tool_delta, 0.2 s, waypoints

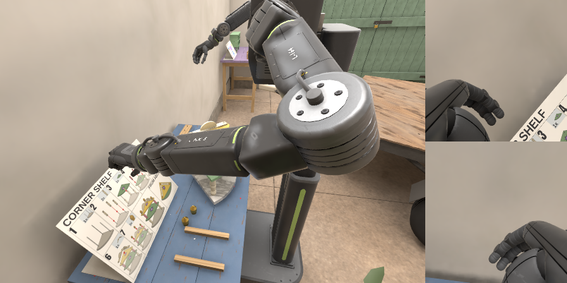R -84 258 1166, -25 85 -47, -89 0 46, 30, tips 13 18 104, 17 61 105, 3 60 105, -10 61 102, -24 62 92. L -248 360 429, -43 87 22, 77 49 -41, 37, tips 13 -14 104, 20 -64 105, 5 -64 105, -8 -34 56, -18 -33 50. Base. Camera 729, -2 55 83, 100 4 0

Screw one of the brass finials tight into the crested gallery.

R500501501499500499501t500499500i500500500m500499500r500499500l500500500 L541530570481490520503t500501500i500499500m500498500r500500500l500500500 B501500500
